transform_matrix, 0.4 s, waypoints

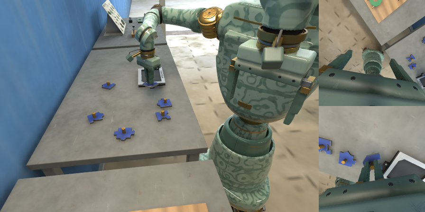R 345 -388 83, 0 0 -100, -3 -100 0, 13. L 501 131 277, 0 0 -100, 0 -100 0, 110. Base. Camera 864 218 516, -55 -59 -59, -71 71 -4
right matrix: 1.000 -0.028 0.003 0.345 -0.028 -1.000 0.003 -0.388 0.003 -0.003 -1.000 0.083; gripper: 0.013
left matrix: 1.000 0.001 -0.002 0.501 0.001 -1.000 0.000 0.131 -0.002 0.000 -1.000 0.277; gripper: 0.110
base: 0.000 0.000 0.000

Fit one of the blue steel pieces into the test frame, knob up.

right matrix: 0.850 -0.527 0.003 0.291 -0.527 -0.850 0.000 -0.475 0.003 -0.002 -1.000 0.083; gripper: 0.000
left matrix: 1.000 0.001 -0.001 0.502 0.001 -1.000 0.000 0.131 -0.001 0.000 -1.000 0.277
base: 0.000 0.001 0.001
